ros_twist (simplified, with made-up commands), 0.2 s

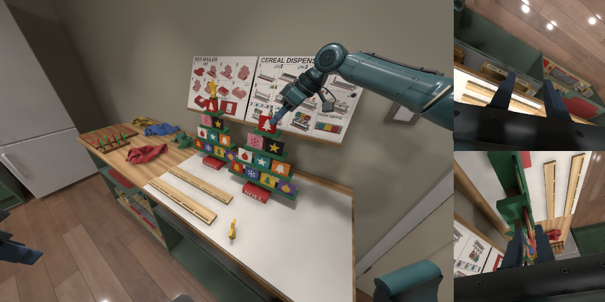R 555 -299 383, 39 36 -85, -66 75 1, 18. L 341 315 259, 19 -11 -97, 49 87 0, 42. Base. Head -14 32. Camera 116 -22 567, 82 -20 -53, -24 -97 0

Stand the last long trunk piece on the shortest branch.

right_twist: {linear: {x: 0.000, y: -0.001, z: 0.084}, angular: {x: 0.00, y: 0.00, z: 0.00}}
right_gripper: {position: 0.018}
left_twist: {linear: {x: 0.000, y: 0.000, z: 0.000}, angular: {x: 0.00, y: 0.00, z: 0.00}}
left_gripper: {position: 0.042}
cmd_vel: {linear: {x: 0.000, y: 0.000}, angular: {z: 0.00}}
head: {pan: 0.00, tilt: 0.00}
